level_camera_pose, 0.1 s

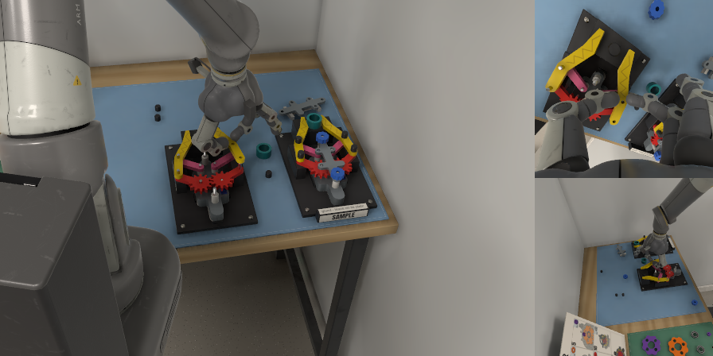R -32 783 871, 1 99 14, 74 -10 67, 9, tips 0 -19 158, 30 94 176, 0 13 160, -30 95 177. Base. Camera 1658, 4 71 70, 100 -5 0
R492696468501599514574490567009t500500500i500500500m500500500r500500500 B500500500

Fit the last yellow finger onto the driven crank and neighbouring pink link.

R492698467502599513574489567000t500506497m500490494r500501499
